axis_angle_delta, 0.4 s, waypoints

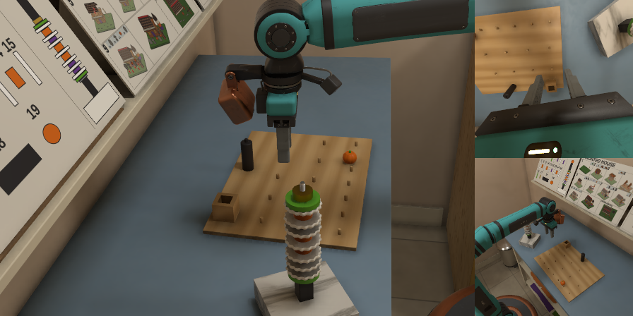R 577 88 1013, 0 1 -100, -9 100 1, 43. Camera 423 1002 1564, 22 -83 -52, -97 -22 -7

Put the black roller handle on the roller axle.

position: 4.0 -14.4 -8.3; rotation: -0.01 -0.02 1.00 23.9; gripper: 4.2
